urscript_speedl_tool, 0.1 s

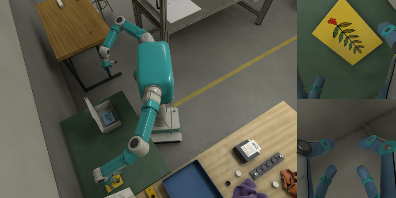R -504 1279 1089, -16 97 -21, -65 -26 -71, 50, tips 0 -31 123, 32 0 123, 0 32 123, -31 0 123. L -383 1317 161, 1 100 -1, 51 -1 -86, 109, tips 0 62 123, 88 0 114, 0 -61 123, -89 0 114. Base. Camera 1396, -8 86 51, 100 9 0

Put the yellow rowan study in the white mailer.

speedl(in_tool([0.000, 0.000, 0.000, 0.00, 0.00, 0.00]), a=5) # right
rq_move(154) # right
set_thumb([0.000, 0.000, 0.000]) # right
set_index([0.000, 0.000, 0.000]) # right
set_middle([0.000, 0.000, 0.000]) # right
set_ring([0.000, 0.000, 0.000]) # right
speedl(in_tool([0.003, 0.004, 0.076, 0.00, 0.00, 0.00]), a=5) # left
rq_move(34) # left
set_thumb([0.000, 0.000, 0.000]) # left
set_index([0.000, 0.000, 0.000]) # left
set_middle([0.000, 0.000, 0.000]) # left
set_ring([0.000, 0.000, 0.000]) # left
set_base([0.000, 0.000, 0.00])
